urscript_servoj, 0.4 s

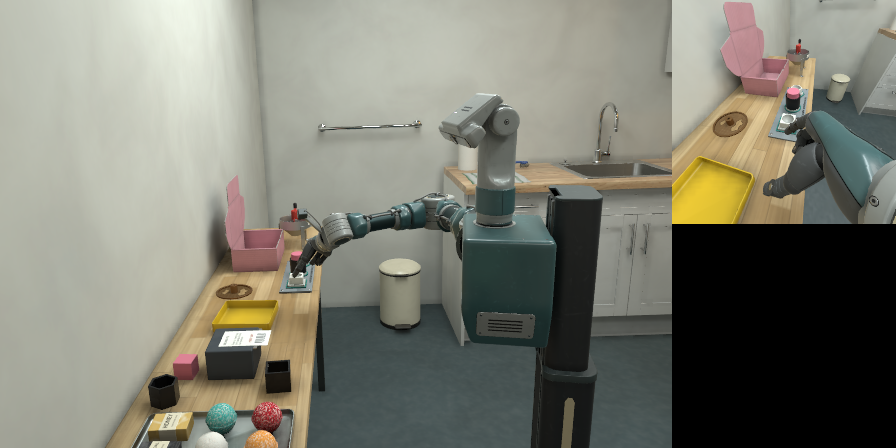R joints 74 72 -77 113 33 -84 137, 583 -387 947, 60 8 -80, 14 -99 2, 57, tips 15 -2 125, 16 96 126, 7 43 74, -10 41 66, -21 39 60. Torso joints 630. Base. Camera 115 1079 1501, 22 -94 -27, -97 -22 -4
servoj([1.2841, 1.2621, -1.3438, 1.9660, 0.5766, -1.4733, 2.3903])
rq_move(105)
set_thumb([0.015, -0.002, 0.125])
set_index([0.016, 0.096, 0.126])
set_middle([0.007, 0.043, 0.074])
set_ring([-0.010, 0.041, 0.066])
set_little([-0.021, 0.039, 0.060])
set_torso([0.630])
set_base([0.000, 0.000, 0.0000])

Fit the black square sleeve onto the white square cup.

servoj([1.2823, 1.2645, -1.3444, 1.9616, 0.5770, -1.4667, 2.3893])
rq_move(104)
set_thumb([0.015, -0.003, 0.125])
set_middle([0.007, 0.044, 0.074])
set_ring([-0.010, 0.041, 0.065])
set_little([-0.021, 0.039, 0.059])
set_base([-0.016, 0.107, 0.0025])
